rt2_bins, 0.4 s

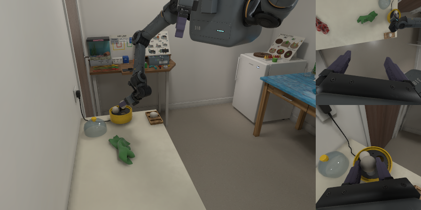R 319 -455 135, 27 -76 -59, -94 -34 0, 42. L 319 41 643, 1 -23 -97, -68 -71 16, 94. Base. Camera 927 675 760, -55 -70 -45, -78 62 -1

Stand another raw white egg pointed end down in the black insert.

0 128 128 111 128 128 128 147 128 128 128 128 128 128 0 128 128 128
